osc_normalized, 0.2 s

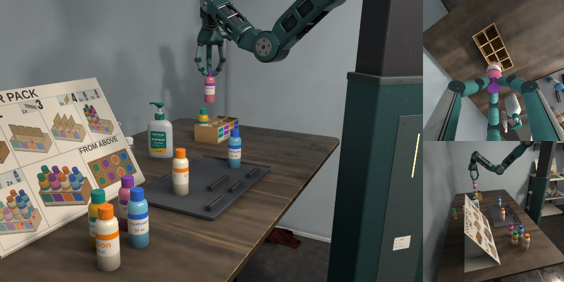R 543 245 244, 0 0 -100, -97 23 0, 19, tips 0 -17 152, 16 9 152, -15 9 152. Base. Camera -836 677 398, 92 -29 -27, -30 -95 1

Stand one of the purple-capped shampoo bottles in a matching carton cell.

[0.031, -0.020, -0.027, -0.002, 0.012, -0.006, 0.94, 0.000, 0.000, 0.000, 0.000, 0.000, 0.000, 0.000, 0.000, 0.000, 0.000, 0.000, 0.000]
